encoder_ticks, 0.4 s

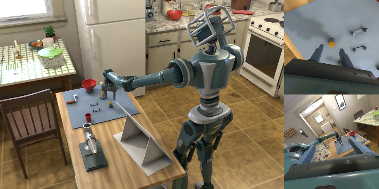R joints 38 36 8 123 -69 77 0, 386 -159 529, 24 97 -7, 93 -25 -28, 110. L joints 62 53 -69 57 -103 79 143, 524 478 96, 0 0 -100, 63 78 0, 52. Torso joints 479. Base. Camera -1102 1150 1248, 73 -42 -54, -51 -86 0
2485,2463,2144,3443,1260,2921,2047,110,2750,2654,1260,2694,880,2945,3674,52,479,0,0,2048

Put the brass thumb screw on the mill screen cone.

2485,2463,2144,3443,1260,2921,2047,110,2713,2607,1255,2614,876,2885,3642,52,479,0,0,2048
